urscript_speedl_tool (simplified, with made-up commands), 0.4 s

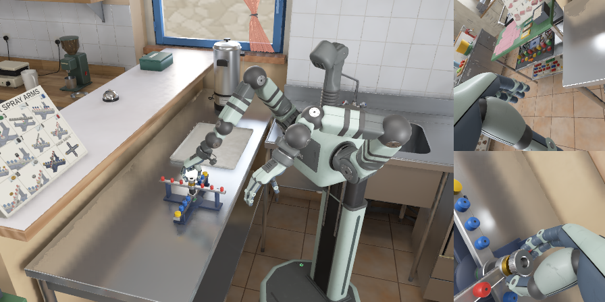R -145 878 1336, 2 100 1, -100 2 -1, 33, tips 14 17 104, 20 63 105, 5 62 105, -8 34 49. L 103 650 904, 0 100 0, 90 0 43, 81, tips 13 10 103, 18 -89 104, 3 -89 105, -11 -90 102. Base. Camera 1005, 0 49 87, 100 0 0

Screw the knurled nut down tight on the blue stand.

right: speedl(in_tool([0.003, -0.001, 0.001, -0.02, -0.01, -2.04]), a=5)
right: rq_move(139)
right: set_thumb([-0.003, -0.001, 0.000])
right: set_index([-0.002, 0.002, 0.000])
right: set_middle([0.000, 0.000, 0.000])
right: set_ring([0.000, 0.000, 0.009])
left: speedl(in_tool([0.001, -0.001, 0.000, 0.00, 0.00, 0.00]), a=5)
left: rq_move(0)
left: set_thumb([0.000, 0.000, 0.000])
left: set_index([0.000, 0.000, 0.000])
left: set_middle([0.000, 0.000, 0.000])
left: set_ring([0.000, 0.000, 0.000])
set_base([0.000, 0.000, 0.000])
